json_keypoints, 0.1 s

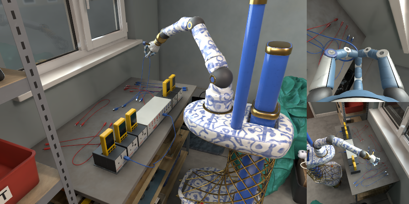R 698 -357 1047, 69 -12 -71, 19 -92 34, 0, tips 0 -8 133, 5 3 135, -6 5 133. Base. Camera -124 1055 1501, 43 -77 -47, -88 -47 -4
{"arm": {"points": [614.7, -342.9, 1132.3, 696.1, -348.1, 1043.8, 699.9, -366.5, 1050.6], "thumb": [0.0, -7.8, 132.6], "index": [5.0, 3.2, 134.8], "middle": [-6.2, 4.7, 132.9]}, "base": [0.0, 0.0, 0.000]}

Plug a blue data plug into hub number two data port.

{"arm": {"points": [605.1, -321.2, 1186.0, 691.7, -334.4, 1103.3, 693.6, -352.9, 1110.7], "thumb": [0.0, 2.0, 125.7], "index": [-9.1, -4.7, 121.6], "middle": [6.8, -3.2, 122.6]}, "base": [-0.1, 0.1, 0.000]}
